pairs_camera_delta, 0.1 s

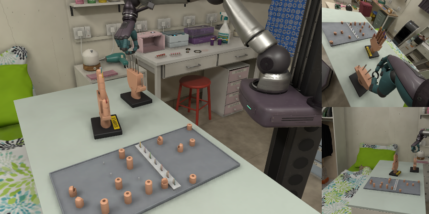R -120 -224 1112, 20 87 44, -47 48 -74, 10, tips 18 28 107, 18 63 108, 6 44 68, -10 41 61, -21 40 55. Base. Camera 528, 0 -89 -46

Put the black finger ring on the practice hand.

position x=+0 y=+20 z=+10 grip=-3 thumb thumb_x=+0 thumb_y=+2 thumb_z=-2 index index_x=+1 index_y=-4 index_z=-2 middle middle_x=+0 middle_y=+0 middle_z=-1 ring ring_x=+0 ring_y=+0 ring_z=+0 little little_x=+0 little_y=+0 little_z=+0
